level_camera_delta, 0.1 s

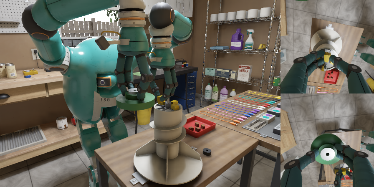R -18 125 433, 0 100 1, -56 -1 83, 39, tips 0 -29 145, 12 27 146, -12 29 146. L 62 179 572, 0 100 1, -70 0 72, 11, tips 0 14 146, 12 -15 147, -12 -13 147. Base. Camera 459, -1 29 96, 100 3 0

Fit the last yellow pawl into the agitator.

R499500500500500500485t500527490i500483495m500477492 L500507500500500500489t500492497i500507498m500506498 B500500500
